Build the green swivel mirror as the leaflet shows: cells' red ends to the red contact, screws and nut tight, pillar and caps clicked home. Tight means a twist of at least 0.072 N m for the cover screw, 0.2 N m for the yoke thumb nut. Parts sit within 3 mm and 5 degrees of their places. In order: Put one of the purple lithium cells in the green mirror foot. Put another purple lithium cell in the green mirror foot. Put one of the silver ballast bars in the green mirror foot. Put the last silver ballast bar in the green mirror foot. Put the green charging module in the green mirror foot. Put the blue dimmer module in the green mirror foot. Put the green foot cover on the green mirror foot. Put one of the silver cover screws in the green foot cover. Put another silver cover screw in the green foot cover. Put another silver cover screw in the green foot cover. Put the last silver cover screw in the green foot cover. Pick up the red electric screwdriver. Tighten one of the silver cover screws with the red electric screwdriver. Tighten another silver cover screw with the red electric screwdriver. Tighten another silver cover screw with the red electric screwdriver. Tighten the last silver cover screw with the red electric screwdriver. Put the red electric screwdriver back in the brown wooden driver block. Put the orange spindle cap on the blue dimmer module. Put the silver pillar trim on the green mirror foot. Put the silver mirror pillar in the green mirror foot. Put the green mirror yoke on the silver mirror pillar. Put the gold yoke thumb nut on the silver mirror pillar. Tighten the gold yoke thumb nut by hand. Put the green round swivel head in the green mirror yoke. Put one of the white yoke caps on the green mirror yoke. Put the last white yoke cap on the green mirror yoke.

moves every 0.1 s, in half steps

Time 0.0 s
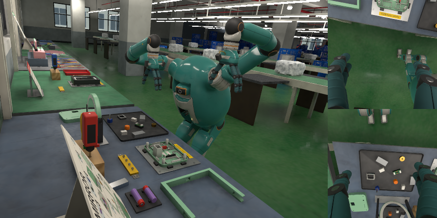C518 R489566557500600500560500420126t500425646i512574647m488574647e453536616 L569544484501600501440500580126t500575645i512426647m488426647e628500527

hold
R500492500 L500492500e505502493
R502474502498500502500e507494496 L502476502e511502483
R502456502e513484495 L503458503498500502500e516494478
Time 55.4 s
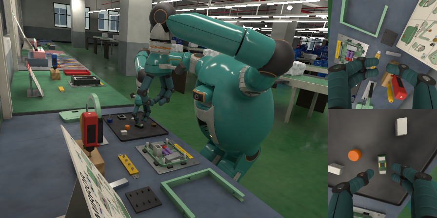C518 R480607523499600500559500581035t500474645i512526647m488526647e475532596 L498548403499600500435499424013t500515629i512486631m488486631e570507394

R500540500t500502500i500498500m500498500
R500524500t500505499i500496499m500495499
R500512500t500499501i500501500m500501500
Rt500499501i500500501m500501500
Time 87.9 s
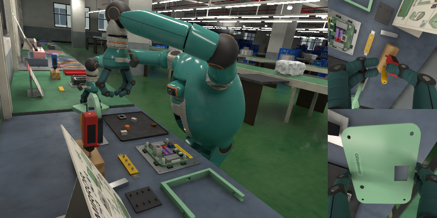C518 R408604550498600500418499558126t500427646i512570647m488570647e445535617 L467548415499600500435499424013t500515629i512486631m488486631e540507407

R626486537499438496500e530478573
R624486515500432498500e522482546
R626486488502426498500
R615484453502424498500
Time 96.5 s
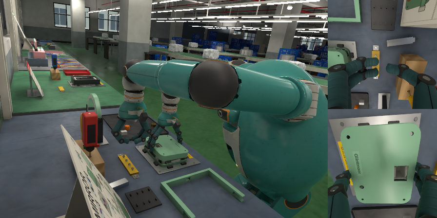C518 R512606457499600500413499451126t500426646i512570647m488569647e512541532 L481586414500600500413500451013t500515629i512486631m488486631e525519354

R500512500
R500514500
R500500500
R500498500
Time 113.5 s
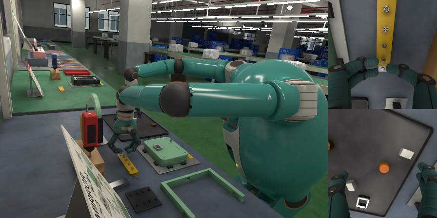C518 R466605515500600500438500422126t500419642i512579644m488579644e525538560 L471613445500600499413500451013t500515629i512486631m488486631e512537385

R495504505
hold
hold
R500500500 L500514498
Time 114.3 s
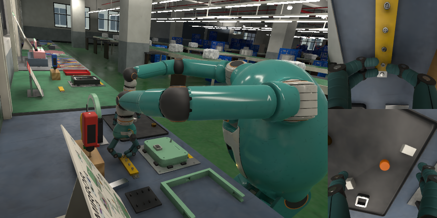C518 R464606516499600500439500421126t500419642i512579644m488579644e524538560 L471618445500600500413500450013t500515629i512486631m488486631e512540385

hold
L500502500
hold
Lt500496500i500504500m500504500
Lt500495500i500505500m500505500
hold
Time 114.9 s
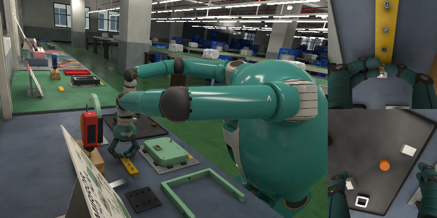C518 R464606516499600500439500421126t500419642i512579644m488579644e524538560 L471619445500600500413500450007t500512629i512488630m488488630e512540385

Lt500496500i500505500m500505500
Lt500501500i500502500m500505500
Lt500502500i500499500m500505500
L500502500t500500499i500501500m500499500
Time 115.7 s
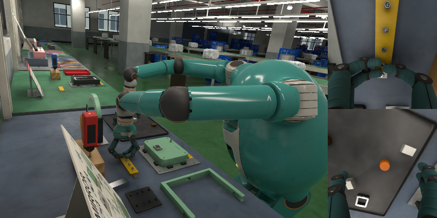C518 R464606516499600500439500421126t500419642i512579644m488579644e524538560 L471619445500600500413500450001t500510629i512491630m488493629e512540385

R519498484500504500500t500499499i500501499m500501499
R542494467500508500500
R566490447498512500500e509486512
R586488433498514498500
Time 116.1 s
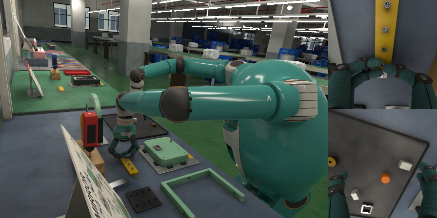C518 R475604507499600500433499425126t500419642i512580643m488580643e526537562 L471619445500600500413500450001t500510629i512491630m488493629e512540385

R596486424500516498500
R598486420500518498500
R595486417500518498500
R594486413500518498500
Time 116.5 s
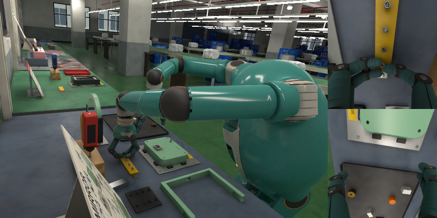C518 R497601490499600500424500435126t500419642i512580643m488580643e525536560 L471619445500600500413500450001t500510629i512491630m488493629e512540385

R587484408500520498500e466498448
R575484402498520498500e461498431
R553488395500518500500
R534494391500516500500
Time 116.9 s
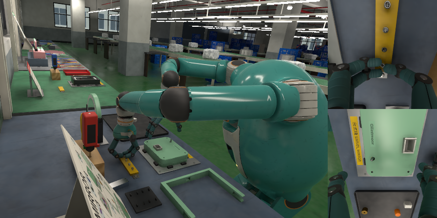C518 R511598467499600500416499446126t500419642i512580643m488580643e516536545 L471619445500600500413500450001t500510629i512491630m488493629e512540385

R517508415500510498500
R508520449500506498500
R503516477498504500500
hold
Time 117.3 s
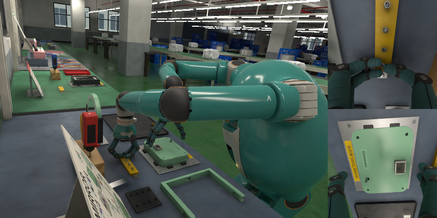C518 R513601457499600500413500450126t500419642i512580643m488580643e512539532 L471619445500600500413500450001t500510629i512491630m488493629e512540385

hold
hold
hold
hold
R498500502
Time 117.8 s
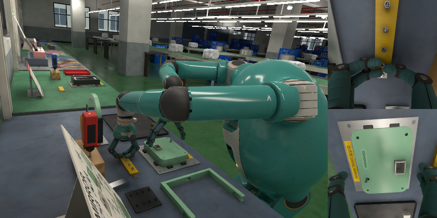C518 R513601457499600500413499450126t500419642i512580643m488580643e512539532 L471619445500600500413500450001t500510629i512491630m488493629e512540385

hold
hold
hold
R497510497500498500500
R494522493
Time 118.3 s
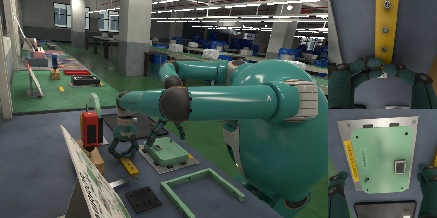C518 R513601458499600500414499450126t500419642i512580643m488580643e512540532 L471619445500600500413500450001t500510629i512491630m488493629e512540385

R497528495502498500500
R500528498
R500526500
R498520500
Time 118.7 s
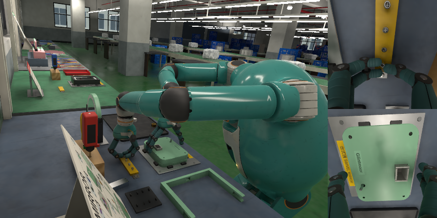C518 R512607457500600501414500449126t500419642i512580643m488580643e512543531 L471619445500600500413500450001t500510629i512491630m488493629e512540385

R500510500
hold
hold
hold
Rt500506503i500496502m500496502
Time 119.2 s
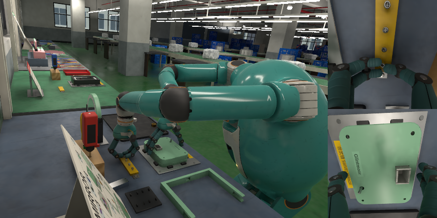C518 R512609457500600500414500449126t500419642i512580643m488580643e512544531 L471619445500600500413500450001t500510629i512491630m488493629e512540385

hold
Rt500505503i500497502m500497502
Ri500497502m500497502
Rt500501501i500497502m500497502
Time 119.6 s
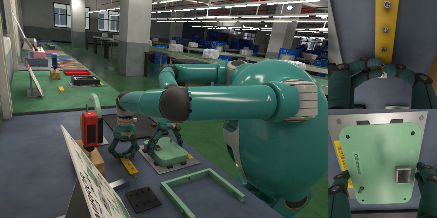C518 R512609457500600500414500449126t500424645i512576645m488576645e512544531 L471619445500600500413500450001t500510629i512491630m488493629e512540385

Rt500502501i500496502m500496502
Rt500503500i500496501m500496501
Rt500503500i500495500m500495500
R498502500t500501500i500499500m500499500
Rt500505502i500497501m500497501
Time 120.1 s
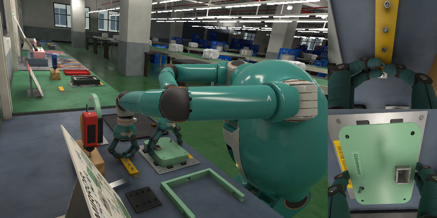C518 R512609457500600500414500449126t500426645i512572646m488572646e512544531 L471619445500600500413500450001t500510629i512491630m488493629e512540385

Rt500510504i500494503m500494503
Rt500513505i500491504m500491504
R500500500
Rt500513504i500490503m500490503
hold
Rt500513503
Ri500491502m500491502
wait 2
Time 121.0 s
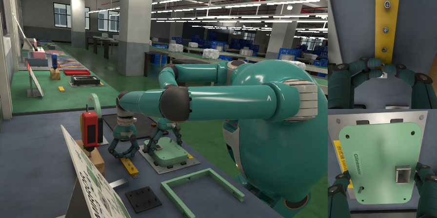C518 R512609457500600500414500449126t500427646i512571647m488571647e512544531 L471619445500600500413500450001t500510629i512491630m488493629e512540385

R500500500500502500500
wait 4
R502500500
hold
R502500500498502500500
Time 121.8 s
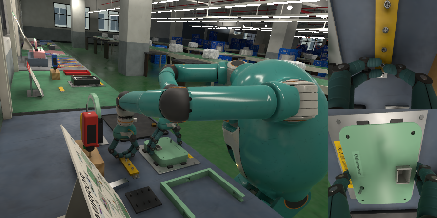C518 R512609457500600500414500449126t500428646i512572647m488571647e512544531 L471619445500600500413500450001t500510629i512491630m488493629e512540385

hold
R500500500500500500500
hold
hold
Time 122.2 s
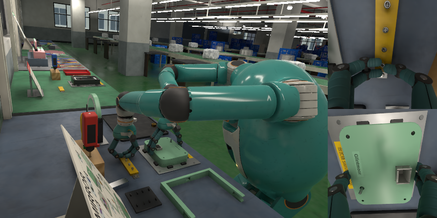C518 R513609457500600500413500450126t500427645i512573646m488573647e512544531 L471619445500600500413500450001t500510629i512491630m488493629e512540385

Rt500506502i500495502m500495502
Rt500501500i500500501m500500501
Rt500499500i500502500m500502500
Rt500497500i500502500m500502500
Rt500496499i500503499m500503499
Rt500494497i500505497m500505497
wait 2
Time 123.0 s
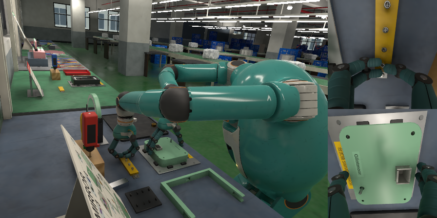C518 R513609457500600500413500450126t500421643i512578644m488578644e512544531 L471619445500600500413500450001t500510629i512491630m488493629e512540385

hold
hold
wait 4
R500488500
R500466500
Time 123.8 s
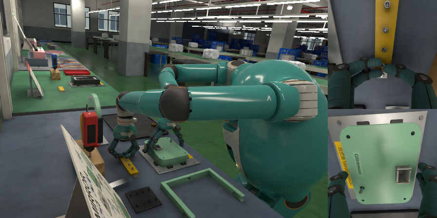C518 R513608457500600500413500450126t500419642i512579643m488579643e512544531 L471619445500600500413500450001t500510629i512491630m488493629e512540385

R494450518500498500500e502464518
R481448547500494500500e510458547
R471462576500488500500
R462486598500486498500
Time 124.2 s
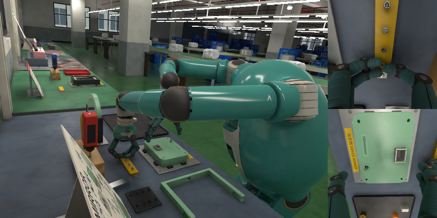C518 R509598466499600500416499446126t500419642i512579643m488579643e515536541 L471619444500600500413500450001t500510629i512491630m488493629e512540385

R454506610500484498500 L500492502
R446512610500482500500 L500474502
R438510603500482502500 L508456510
R430510595502482500500 L526448527
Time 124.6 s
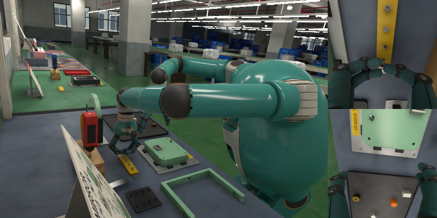C518 R497600490500600499424499435126t500419642i512579643m488579643e524535560 L472614446500600500413500450001t500510629i512491630m488493629e512537385

R418510587502482500500 L547450549
R408510579500484502500e511496514 L566458568
R405510571500484502500e500498500 L571468575
R405510565502484502500e489504486 L568478571
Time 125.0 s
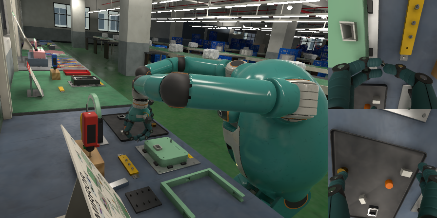C518 R478602507500600499433500426126t500419642i512579643m488579643e527535563 L485604459499600500413499450001t500510629i512491630m488493629e512531391

R419516552502486502500 L553496556
R442518535500490502500 L529514533
R467518519500494502500 L515522515
hold
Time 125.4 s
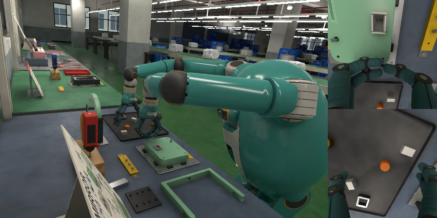C518 R465605516500600500438500421126t500419642i512579643m488579643e524538560 L493605467500600499413499450001t500510629i512491630m488493629e511532397

hold
hold
R500500500
L498504498
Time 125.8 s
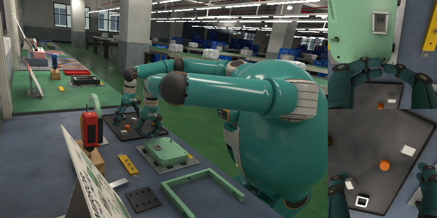C518 R464606516500600500439500421126t500419642i512579643m488579643e524538560 L493606467500600500413500450001t500510629i512491630m488493629e511533397

L497508497
L497510497
L498508498t500499500i500503498
hold
